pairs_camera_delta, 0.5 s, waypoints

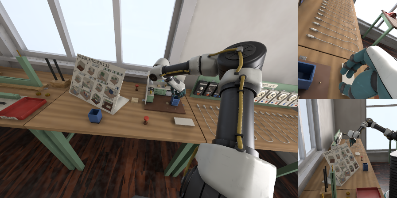R 180 -22 643, 5 72 69, 95 18 -26, 14, tips 15 32 124, 24 61 125, 7 62 125, -10 40 66, -22 38 59. Base. Head -45 30. Camera 503, 13 -79 -61

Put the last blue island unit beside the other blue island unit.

position x=+1 y=+0 z=+0 rotation rx=-0.1 ry=-0.1 rz=+0.1 grip=-1 thumb thumb_x=+0 thumb_y=+0 thumb_z=+0 index index_x=+0 index_y=+0 index_z=+0 middle middle_x=+0 middle_y=+0 middle_z=+0 ring ring_x=+0 ring_y=+0 ring_z=-1 little little_x=+0 little_y=+0 little_z=+0 | base forward=-27 left=-13 turn_left=+8.2
